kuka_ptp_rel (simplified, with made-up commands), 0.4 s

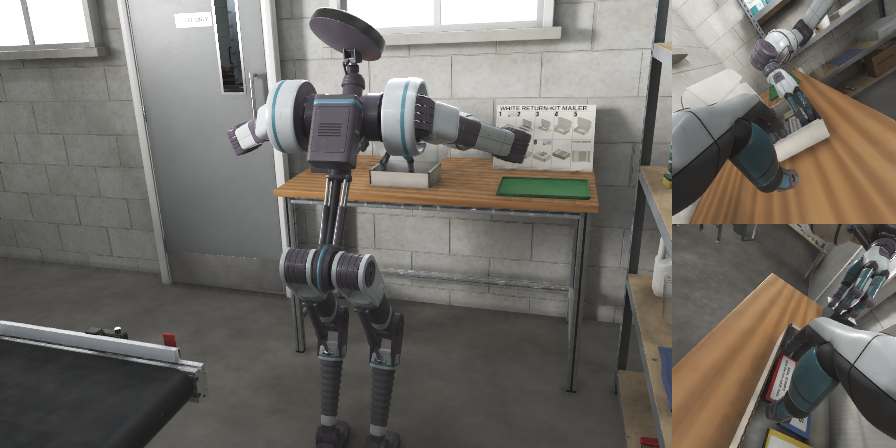R joints 95 36 -72 98 91 -63 -33, 697 9 870, -1 2 -100, 6 100 2, 90, tips 21 4 153, 30 113 154, 5 114 155. L joints 92 49 -56 81 118 -78 -67, 770 225 954, -1 -27 -96, 2 96 -27, 61, tips 21 -17 153, 30 -98 154, 5 -99 154. Torso joints 414. Base. Camera -1723 -639 1519, 88 34 -33, 34 -94 -5

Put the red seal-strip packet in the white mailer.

R: PTP_REL {A1 -1.18, A2 -0.18, A3 -0.89, A4 -0.99, A5 -0.56, A6 1.45, A7 -1.28}
R: GRIP(75.1)
L: GRIP(61.2)
